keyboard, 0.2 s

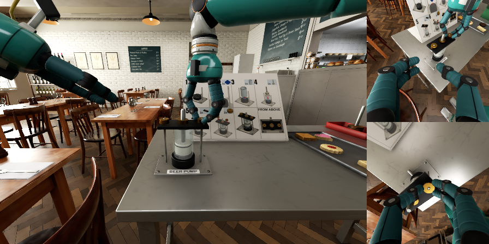R 48 91 342, 0 100 0, 78 0 -63, 15, tips 0 -17 145, 12 16 146, -12 16 146. L -155 27 263, 55 60 58, 73 -1 -68, 33, tips 0 26 145, 12 -25 146, -12 -24 146. Base. Head 0 17. Camera 1084, 0 30 95, 100 0 0

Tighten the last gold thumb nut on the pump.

R> w1 e25 x15
